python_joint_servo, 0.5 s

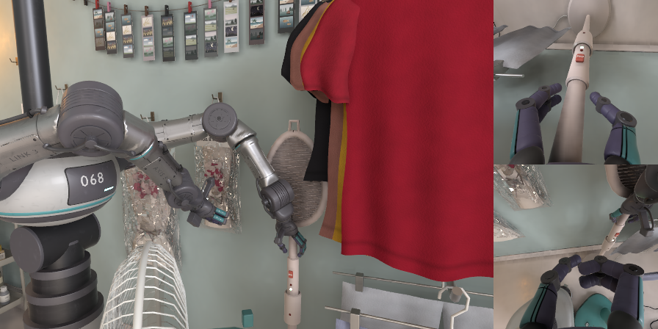R joints 116 -18 54 93 -12 4 45, 251 217 762, 3 78 -63, 100 -5 0, 0, tips 0 0 96, 8 8 72, -8 8 72. L joints 113 28 7 80 110 35 -150, 396 356 658, 13 34 -93, -99 11 -10, 31, tips 0 22 96, 8 -21 96, -8 -21 97. Torso joints 144. Camera 635 -453 1025, -41 90 -17, 91 41 0
right.servo_j([2.020, -0.311, 0.937, 1.627, -0.207, 0.063, 0.778])
right.gripper.move(0.000)
right.move_thumb(0.000, 0.000, 0.096)
right.move_index(0.008, 0.008, 0.072)
right.move_middle(-0.008, 0.008, 0.072)
left.servo_j([1.975, 0.484, 0.131, 1.401, 1.926, 0.603, -2.618])
left.gripper.move(0.031)
left.move_thumb(0.000, 0.022, 0.096)
left.move_index(0.008, -0.021, 0.096)
left.move_middle(-0.008, -0.021, 0.097)
torso.move(0.144)

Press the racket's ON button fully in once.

right.servo_j([2.024, -0.311, 0.938, 1.628, -0.206, 0.061, 0.780])
left.servo_j([2.059, 0.290, 0.064, 1.635, 1.880, 0.522, -2.323])
left.gripper.move(0.059)
left.move_thumb(0.000, 0.037, 0.096)
left.move_index(0.008, -0.036, 0.097)
left.move_middle(-0.008, -0.036, 0.097)
torso.move(0.143)
